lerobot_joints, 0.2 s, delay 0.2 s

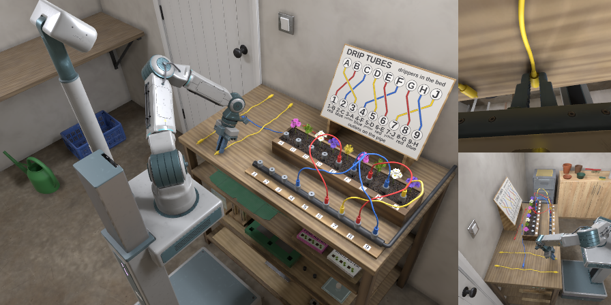R joints -58 60 -55 112 -125 -75 -22, 404 152 18, -47 6 -88, -13 -99 1, 13. Torso joints 573. Base. Camera -359 -851 1149, 46 57 -68, 72 -69 -9
{"j1.pos": -58.3, "j2.pos": 60.4, "j3.pos": -54.9, "j4.pos": 112.0, "j5.pos": -124.7, "j6.pos": -74.9, "j7.pos": -22.3, "grip.pos": 12, "t1.pos": 573.1, "forward.pos": 0.0, "left.pos": 0.0, "turn_left.pos": 0.0}

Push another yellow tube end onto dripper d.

{"j1.pos": -58.7, "j2.pos": 59.5, "j3.pos": -55.5, "j4.pos": 112.5, "j5.pos": -125.4, "j6.pos": -75.2, "j7.pos": -22.1, "grip.pos": 0, "t1.pos": 573.2, "forward.pos": 0.0, "left.pos": -0.1, "turn_left.pos": 0.0}
